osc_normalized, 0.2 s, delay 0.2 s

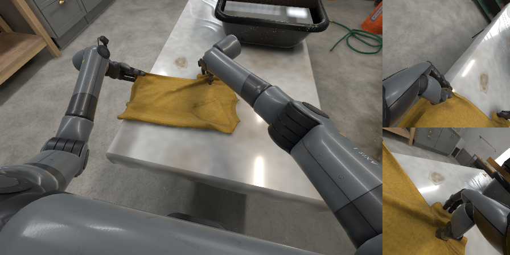R 744 72 744, 0 1 -100, 90 44 0, 52, tips 17 10 124, 26 78 125, 6 79 125, -15 73 121. L 681 361 756, 28 -87 -40, -56 -49 67, 0, tips 16 -37 124, 24 -49 124, 6 -49 125, -13 -47 121. Base. Head 12 57. Camera 119 15 1278, 53 11 -84, 21 -98 0

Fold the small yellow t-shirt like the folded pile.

[-0.007, -0.014, 0.091, 0.000, 0.000, 0.000, -0.27, 0.000, -0.042, 0.000, 0.004, 0.062, 0.000, 0.000, 0.057, 0.000, -0.004, 0.085, 0.000, 0.000, 0.000, 0.000, 0.000, 0.000, 0.000, 1.00, 0.000, 0.000, 0.000, 0.000, 0.000, 0.000, 0.000, 0.000, 0.000, 0.000, 0.000, 0.000, 0.000, 0.000, 0.000, 0.000, 0.000]
